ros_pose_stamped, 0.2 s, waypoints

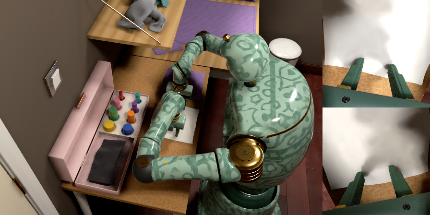R 387 -155 26, -1 8 -100, 100 -2 -1, 46. L 390 -2 25, 1 -6 -100, -100 2 -1, 46. Base. Camera 275 775 1113, 13 -63 -76, -98 -22 2
right_pose: {position: {x: 0.3873, y: -0.1545, z: 0.0260}, orientation: {x: -0.714, y: -0.699, z: -0.027, w: 0.031}}
right_gripper: {position: 0.0464}
left_pose: {position: {x: 0.3900, y: -0.0018, z: 0.0249}, orientation: {x: 0.699, y: -0.714, z: 0.026, w: 0.018}}
left_gripper: {position: 0.0457}
base: {forward: 0.0000, left: 0.0000, turn_left: 0.000}

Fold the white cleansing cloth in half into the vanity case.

right_pose: {position: {x: 0.3879, y: -0.1547, z: 0.0205}, orientation: {x: -0.714, y: -0.699, z: -0.028, w: 0.031}}
left_pose: {position: {x: 0.3908, y: -0.0011, z: 0.0196}, orientation: {x: 0.699, y: -0.715, z: 0.027, w: 0.017}}
base: {forward: -0.0002, left: 0.0000, turn_left: 0.000}
